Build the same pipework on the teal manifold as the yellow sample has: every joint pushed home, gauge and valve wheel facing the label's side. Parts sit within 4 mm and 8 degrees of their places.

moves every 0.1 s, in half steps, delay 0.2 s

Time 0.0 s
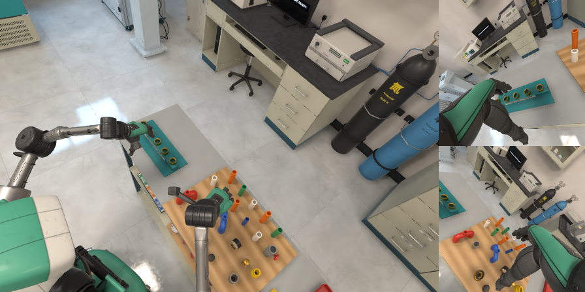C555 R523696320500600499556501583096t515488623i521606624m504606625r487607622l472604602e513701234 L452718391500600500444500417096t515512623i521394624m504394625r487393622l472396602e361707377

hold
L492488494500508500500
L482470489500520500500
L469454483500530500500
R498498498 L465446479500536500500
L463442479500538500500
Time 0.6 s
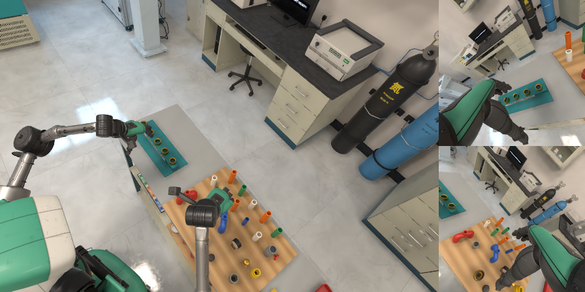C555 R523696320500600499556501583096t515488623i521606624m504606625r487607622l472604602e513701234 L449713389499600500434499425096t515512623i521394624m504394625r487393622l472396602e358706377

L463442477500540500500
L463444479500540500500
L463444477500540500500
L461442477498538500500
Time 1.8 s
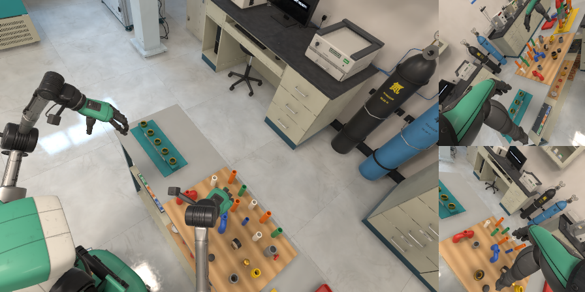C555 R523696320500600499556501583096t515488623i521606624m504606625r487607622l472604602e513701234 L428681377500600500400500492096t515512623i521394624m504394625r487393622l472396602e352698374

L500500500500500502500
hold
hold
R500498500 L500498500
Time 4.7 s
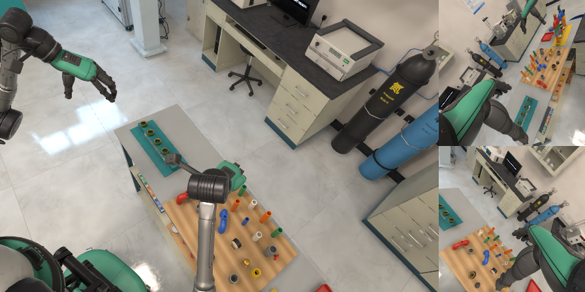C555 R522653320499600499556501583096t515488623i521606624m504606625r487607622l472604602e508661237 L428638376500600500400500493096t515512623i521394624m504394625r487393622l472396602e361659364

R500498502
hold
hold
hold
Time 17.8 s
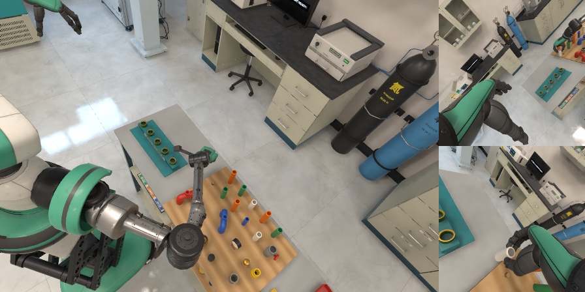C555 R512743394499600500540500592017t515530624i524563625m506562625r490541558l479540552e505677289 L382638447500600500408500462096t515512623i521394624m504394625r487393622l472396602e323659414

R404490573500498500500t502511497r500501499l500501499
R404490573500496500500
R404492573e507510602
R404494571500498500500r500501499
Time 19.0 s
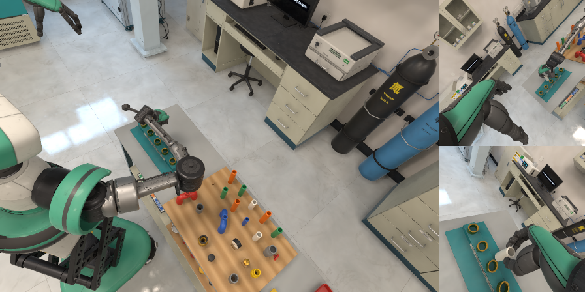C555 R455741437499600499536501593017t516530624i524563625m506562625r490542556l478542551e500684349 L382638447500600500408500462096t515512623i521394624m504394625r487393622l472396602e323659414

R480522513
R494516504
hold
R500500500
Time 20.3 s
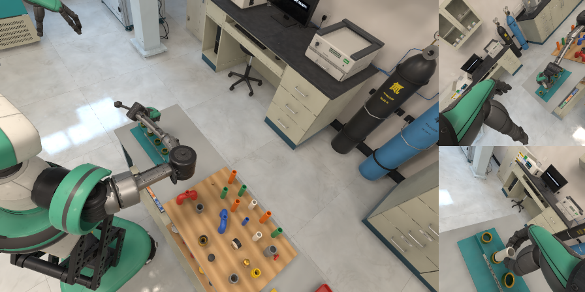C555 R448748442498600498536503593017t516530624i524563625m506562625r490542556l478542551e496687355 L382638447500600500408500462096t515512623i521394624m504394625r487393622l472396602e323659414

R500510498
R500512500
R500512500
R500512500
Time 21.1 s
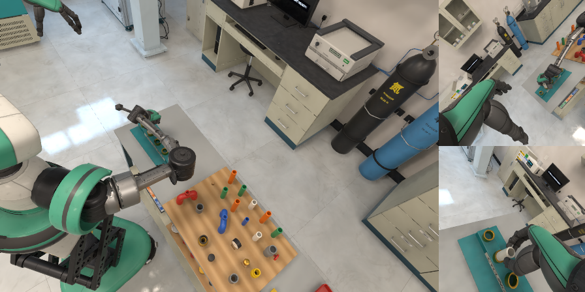C555 R448753442498600498535503593017t516530624i524563625m506562625r490542556l478542551e495689355 L382638447500600500408500462096t515512623i521394624m504394625r487393622l472396602e323659414

R500510498
R500510500
hold
R500498500
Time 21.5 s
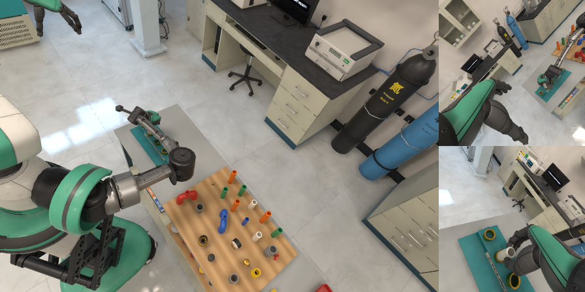C555 R448754442498600498536503593017t516530624i524563625m506561625r490542556l478542551e495689355 L382638447500600500408500462096t515512623i521394624m504394625r487393622l472396602e323659414

hold
R500500500
hold
R500500498
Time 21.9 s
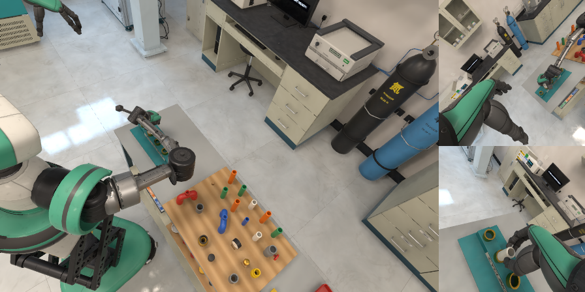C555 R448754442498600498535503593017t516530624i524563625m506561625r490542556l478542551e495689355 L382638447500600500408500462096t515512623i521394624m504394625r487393622l472396602e323659414

hold
Rt500507499i499496499m500496499
R500498500t500502500i500499500m500499500
Rt500499500i500501500m500501500
Rt500499500i500502500m500502500
Rt500498500i500502500m500502500
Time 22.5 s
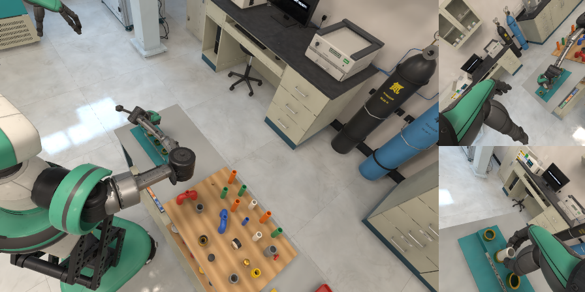C555 R448754442498600498535503593019t515529625i524563625m506562626r490542556l478542551e495689355 L382638447500600500408500462096t515512623i521394624m504394625r487393622l472396602e323659414

Rt500498500i500503500m500503500
R500494500t500494500i500506500m500508500r500499502l500499501
R500480500t500496500r500498506l501497503
R504464496t500497500r500499505l501498505
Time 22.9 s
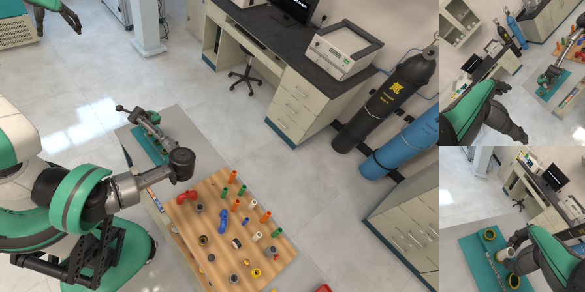C555 R448754442498600498535503593024t515527624i524567625m506565626r490542556l478542551e495689355 L382638447500600500408500462096t515512623i521394624m504394625r487393622l472396602e323659414

R514448490r500499503
R531444477t500498500i499502500m500502500r500500502l500500502
R561456458500502500500t500498500r500500502l500501503
R582472443500504500500r500500502l500500504
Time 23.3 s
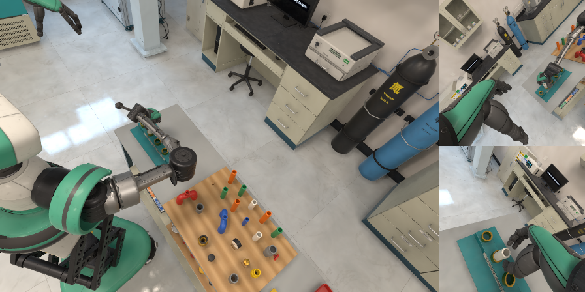C555 R450746441498600498536503593033t515523624i524571625m506572626r490541561l479539556e498686352 L382638447500600500408500462096t515512623i521394624m504394625r487393622l472396602e323659414

R594486435498506500500r500500502l500500502e543482407
R596490433r500500502l500500501e537480401
R596492433500504500500r500500502
R596494433500506498500
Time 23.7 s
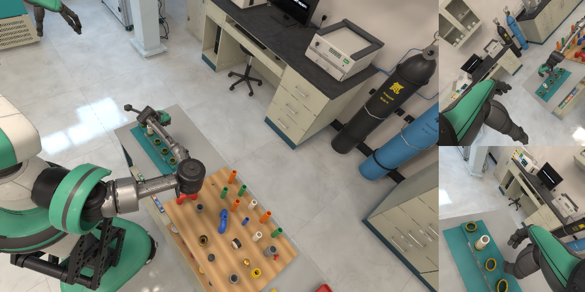C555 R469741428498600498538503592037t515521624i523573625m506573626r490540564l478539559e506683334 L383638447500600500408500462096t515512623i521394624m504394625r487393622l472396602e323659414

R596496433500506500500
R596496433500506500500
R598498433500506500500
R596498433498506500500
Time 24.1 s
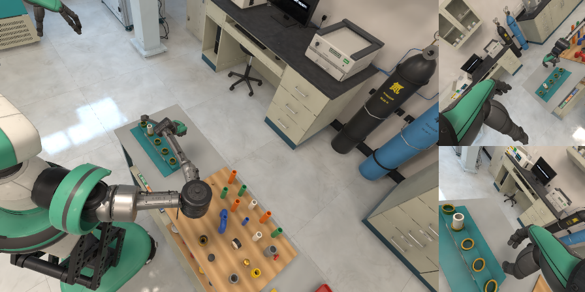C555 R486740416499600499541502591037t515521624i523573625m506573626r490540565l478539559e509681312 L382638447500600500408500462096t515512623i521394624m504394625r487393622l472396602e323659414

R596498435500506500500
R596498435500506498500
R598498433500506498500
R598498433500508500500
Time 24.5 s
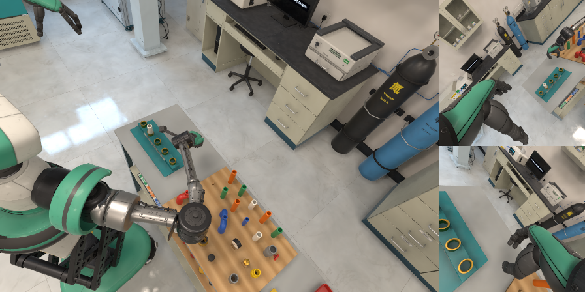C555 R505739403499600499545502589037t515521624i523573625m506573626r490540565l478539559e507678295 L382638447500600500408500462096t515512623i521394624m504394625r487393622l472396602e323659414

R596498433500508500500e480494443
R596500433500506500500e481500453
R596500435500506498500e483502461
R596500433500506498500
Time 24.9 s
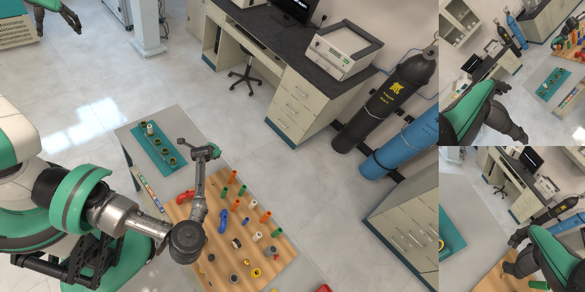C555 R525739389499600499549502587037t515521624i523573625m506573626r490540565l478539559e503676283 L382638447500600500408500462096t515512623i521394624m504394625r487393622l472396602e323659414

R596498433500506500500
R596502433500506500500
R596502435500506498500
R596502433500506498500
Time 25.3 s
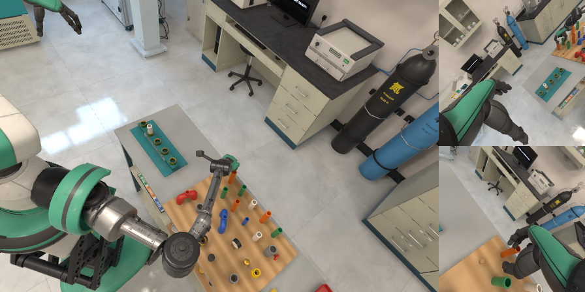C555 R547739374499600499553501585037t515521624i523573625m506573626r490540565l478539559e500676278 L382638447500600500408500462096t515512623i521394624m504394625r487393622l472396602e323659414

R596504433500506500500
R594508435500506500500e506512510
R588516441500504498500e508518514
R578526448500504498500e511516520
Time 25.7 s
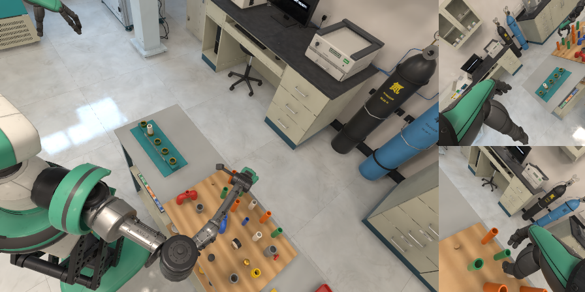C555 R564740362499600499556501583037t515521624i523573625m506573626r490540565l478539559e500676278 L382638447500600500408500462096t515512623i521394624m504394625r487393622l472396602e323659414

R559536460e511506522
R537544473
R518538487
R506528496
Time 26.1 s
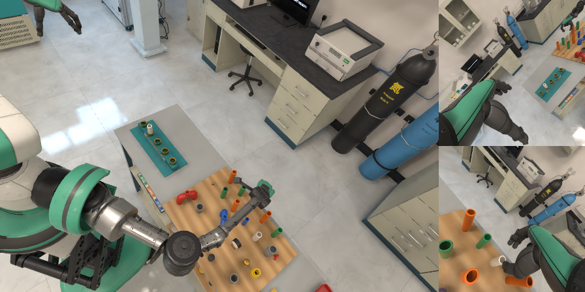C555 R579746352499600499558501582037t515521624i523573625m506573626r490540565l478539559e502679282 L383638447500600500408500462096t515512623i521394624m504394625r487393622l472396602e323659414

hold
hold
hold
R498510498
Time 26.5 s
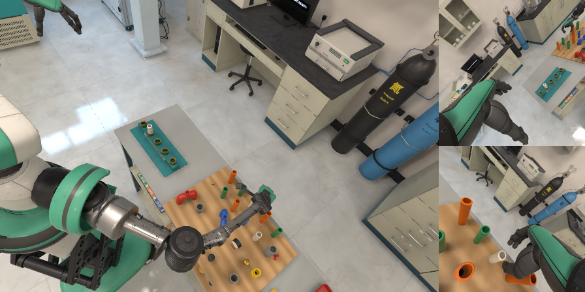C555 R580751351500600499558501582037t515521624i523573625m506573626r490540565l478539559e503679283 L382638447500600500408500462096t515512623i521394624m504394625r487393622l472396602e323659414

R496522500502502500500t500503500i500497500m500497500
R496536500t500505500i500495500m500494500
R496540500t500505500i500495500
R500536500t500505500i500495500m500494500
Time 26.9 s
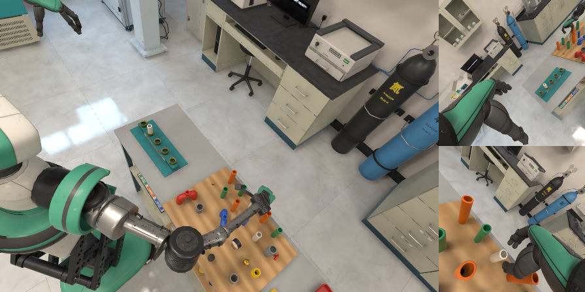C555 R580754351500600500559500581034t515522624i523571625m506572626r490540565l478539559e503680284 L382638447500600500408500462096t515512623i521394624m504394625r487393622l472396602e323659414

R500526500t500504500i500495500m500494500
R500514500t500504500i500495500m500494500
R498508500t500504500i500495500m500494500
Rt500501500i500499500m500499500
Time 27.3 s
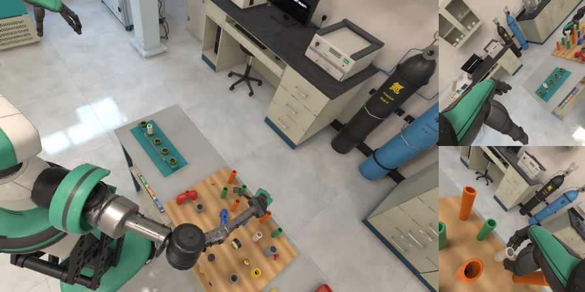C555 R579760351500600500559500581021t515528624i523565626m506564626r490540565l478539559e504680286 L383638447500600500408500462096t515512623i521394624m504394625r487393622l472396602e323659414

Rt500506498i500498499m500498498
Rt501511496i499496498m500496497r500500497l501500498
Rt501513496i499494498m500494497
Rt501511497l501500497
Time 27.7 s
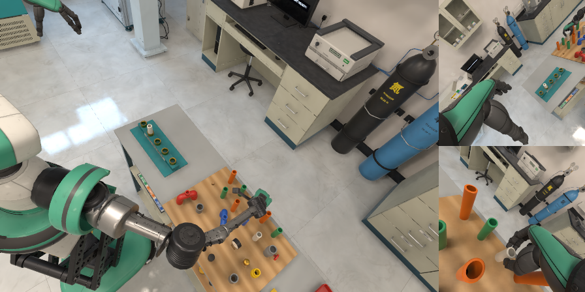C555 R579761351500600500559500581019t515529624i524564625m506562625r490540565l478539559e504680286 L382638447500600500408500462096t515512623i521394624m504394625r487393622l472396602e323659414

R500490500r500500497
R500476500l500500498
R498458500r500500497l500500498
R494440500
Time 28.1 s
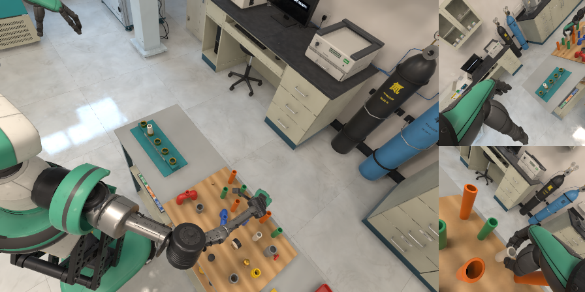C555 R579760352500600500559500581017t515530624i524563625m507562625r491540561l479540556e504680285 L382638447500600500408500462096t515512623i521394624m504394625r487393622l472396602e323659414

R486422506r499500497l500501498
R478406511
R461408521r500501498l500501498e483494467
R441420534e485492472
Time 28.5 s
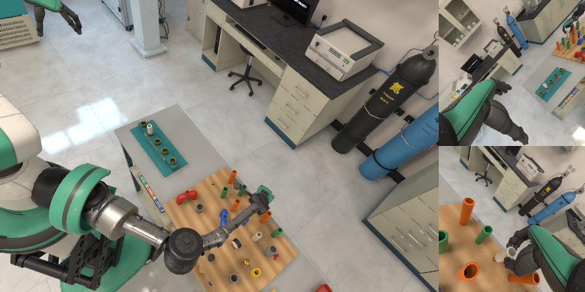C555 R578747352500600500559500581017t515530624i524563625m507562625r490540558l479540553e501677280 L383638447500600500408500462096t515512623i521394624m504394625r487393622l472396602e323659414

R421442546500498500500e485490474
R408468553r499501499l500501499e487490480
R404480557
R402492557
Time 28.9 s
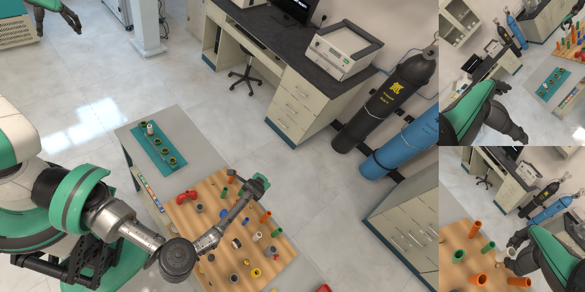C555 R565733359501600500558500581017t515530624i524563625m507562625r490541557l478541552e498676274 L382638447500600500408500462096t515512623i521394624m504394625r487393622l472396602e323659414

R402492557r500502499
R402496557500498502500
R402496557
R402496559e513504520
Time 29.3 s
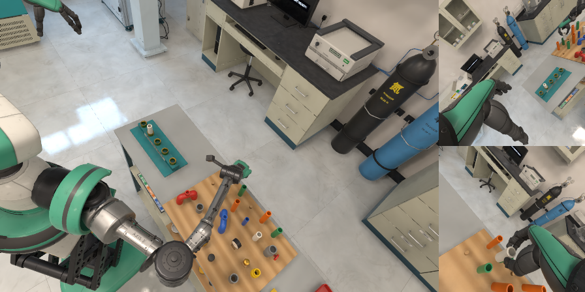C555 R545731371501600500558500581017t515530624i524563625m507562625r490543556l478542551e498674274 L382638447500600500408500462096t515512623i521394624m504394625r487393622l472396602e323659414

R400496557e517508529
R400498559500498500500e521512537
R402498557
R402500557
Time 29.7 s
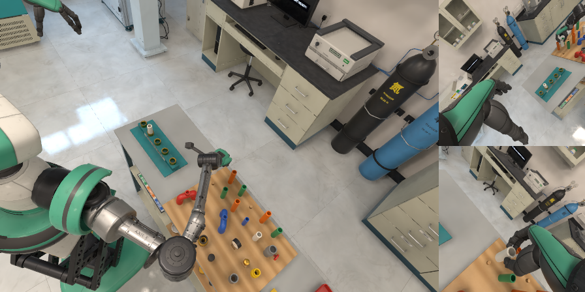C555 R522730384501600500557500582017t515530624i524563625m507562625r490543556l478542551e501675279 L382638447500600500408500462096t515512623i521394624m504394625r487393622l472396602e323659414

R402500555500498502500
R402498557
R402500557
R402502557500498500500
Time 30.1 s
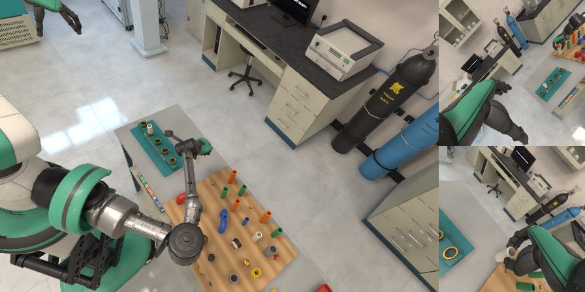C555 R505730394500600500557500582017t515530624i524563625m507562625r490543556l478542551e506676291 L382638447500600500408500462096t515512623i521394624m504394625r487393622l472396602e323659414

R402506557
R402512557
R410526553
R425544544
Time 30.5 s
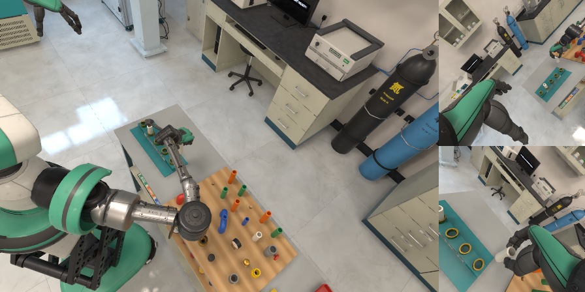C555 R485731406500600500556500583017t515530624i524563625m507562625r490543556l478542551e509680311 L382638447500600500408500462096t515512623i521394624m504394625r487393622l472396602e323659414

R447556530e494518562
R467560517
R484550508
R492540502
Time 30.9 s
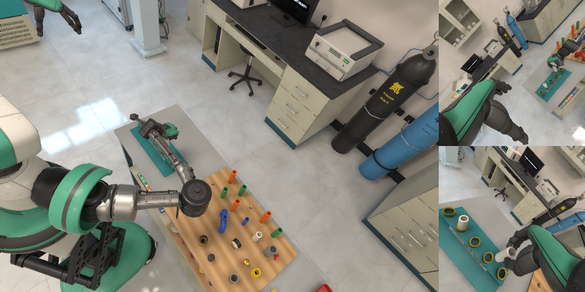C555 R471740414500600499556500583017t515530624i524563625m507562625r490543556l478542551e508684325 L382638447500600500408500462096t515512623i521394624m504394625r487393622l472396602e323659414

R498524500
hold
hold
hold
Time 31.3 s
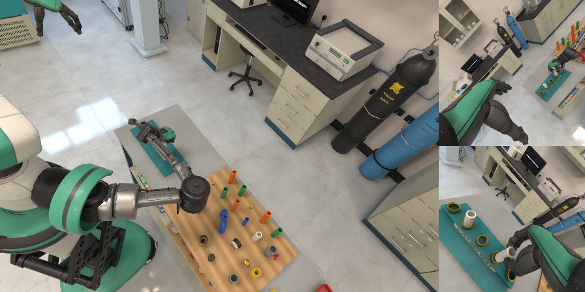C555 R470747415500600500556500583017t515530624i524563625m507562625r490543556l478542551e508686326 L382638447500600500408500462096t515512623i521394624m504394625r487393622l472396602e323659414

hold
hold
R500498500
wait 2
R500500500
R502502502
R502506502502500500500
R502508502
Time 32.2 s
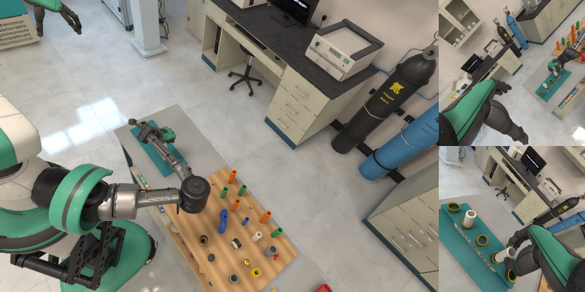C555 R470747415500600500556500583017t515530624i524563625m507562625r490543556l478542551e508686326 L382638447500600500408500462096t515512623i521394624m504394625r487393622l472396602e323659414

R502508500502500500500
R502508500
R500510500
R500512500
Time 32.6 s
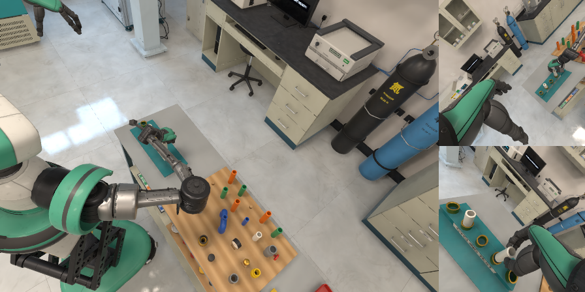C555 R470749415500600501556499583017t515530624i524563625m507562625r490543556l478542551e508687326 L382638447500600500408500462096t515512623i521394624m504394625r487393622l472396602e323659414

R500512500
R500510500
R500510500
R500512498
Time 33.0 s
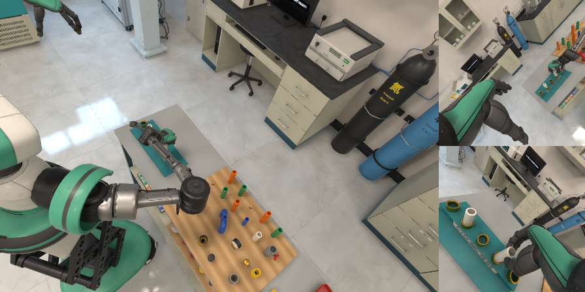C555 R470751415500600501556499583017t515530624i524563625m507562625r490543556l478542551e508687326 L382638447500600500408500462096t515512623i521394624m504394625r487393622l472396602e323659414

R500512498
R500510500
R500510500
R500510500
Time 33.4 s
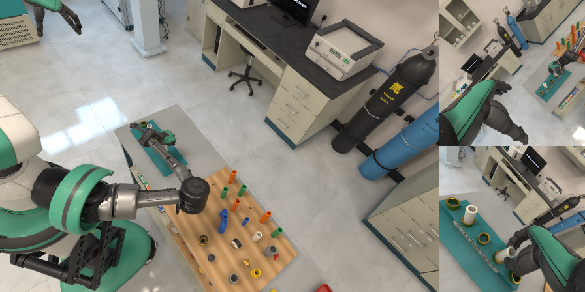C555 R470754415500600501556499583017t515530624i524563625m507562625r490543556l478542551e507688326 L382638447500600500408500462096t515512623i521394624m504394625r487393622l472396602e323659414

R500508500
R500506500i499494498m499495499
hold
R500500500
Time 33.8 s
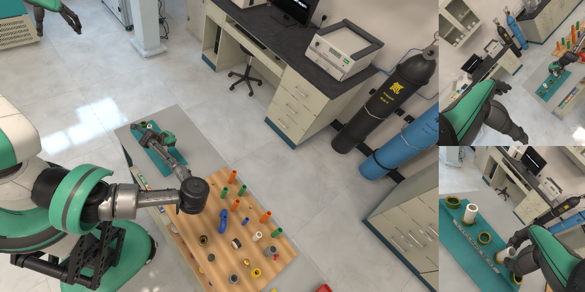C555 R470755415500600501556499583017t515530624i524563625m507562625r490543556l478542551e507688326 L382638447500600500408500462096t515512623i521394624m504394625r487393622l472396602e323659414

hold
hold
hold
hold
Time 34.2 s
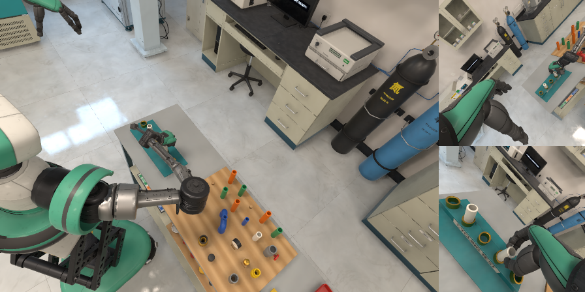C555 R470755415500600501556499583017t515530624i523563625m506561625r490543556l478542551e507688326 L382638447500600500408500462096t515512623i521394624m504394625r487393622l472396602e323659414

hold
R500500500t500506499i500497499m500498499
R500498500t500501500i500499500m500499500
Rt500499500i500501500m500501500
Rt500499500i500502500m500502500
Rt500498500i500502500m500502500
R500498500t500498500i500503500m500503500
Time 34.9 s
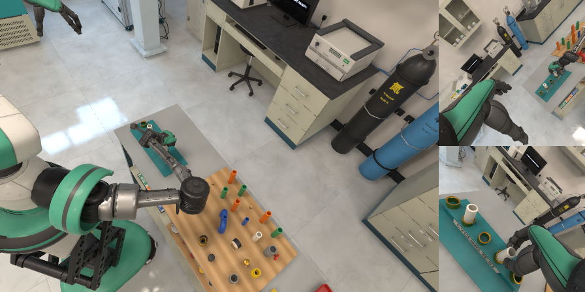C555 R470755415500600501556499583021t515528624i524565625m506563626r490543556l478542551e507688326 L382638447500600500408500462096t515512623i521394624m504394625r487393622l472396602e323659414

R500484500t500494500i500505500m500508500r500499502l500499501
R502468498t500496500i500505500r500498506l500500503
R514454490t500497500r500499504l500499504
R529450479t500499500i500502500r500497504l501497504
R555462460500502500500t500498500i500502500m501502499r500498504l501498505
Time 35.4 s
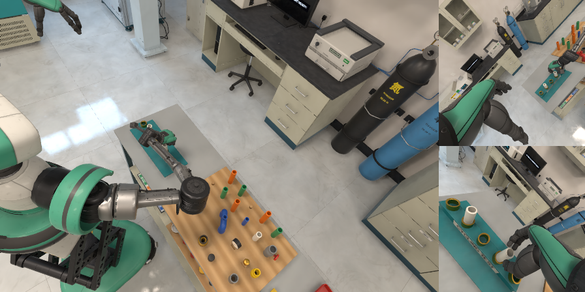C555 R471751415500600501556499583032t515523624i524570625m506571626r490542559l478541553e508687325 L382638447500600500408500462096t515512623i521394624m504394625r487393622l472396602e323659414

R578480446500504500500t500498500
R592492435m500501500
R596494433498504500500r500500502l500500501
R596496433498506502500
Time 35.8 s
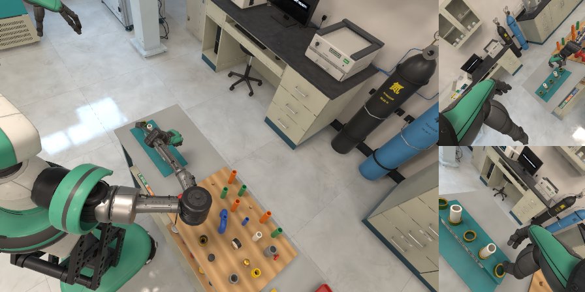C555 R483744407500600501557499582036t515522624i524572625m507573625r490540564l479539558e509682308 L382638447500600500408500462096t515512623i521394624m504394625r487393622l472396602e323659414

R596496435500506500500r500501501
R594498435500506500500r500501501
R594498433500506500500e472482425
R594500433498506500500
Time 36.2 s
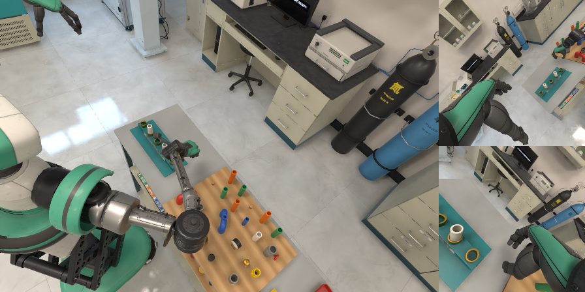C555 R502743393500600501560499580036t515521624i524572625m506573625r490540565l478539559e505675289 L382638447500600500408500462096t515512623i521394624m504394625r487393622l472396602e323659414

R596498433500506500500
R596500433
R594500435500504500500
R588502437498504500500
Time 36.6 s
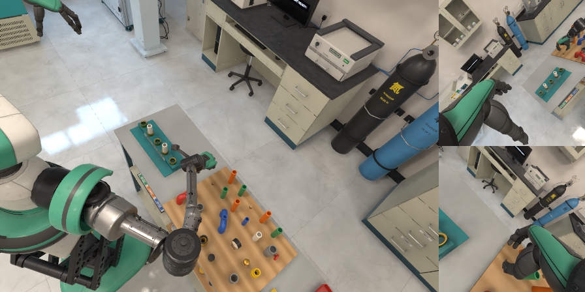C555 R522743379500600501563500578036t515521624i524572625m506573625r490540566l478539559e499672276 L382638447500600500408500462096t515512623i521394624m504394625r487393622l472396602e323659414

R584502441498506500500e485496478
R571504452
R555506462
R533514477
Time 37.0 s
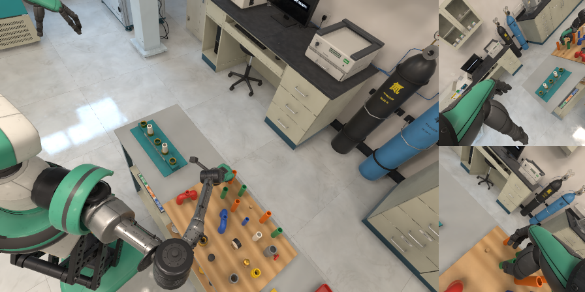C555 R539744367499600500565501576036t515521624i524572625m506573625r490540566l478539559e496670272 L382638447500600500408500462096t515512623i521394624m504394625r487393622l472396602e323659414

R516518488
R504514498
hold
hold
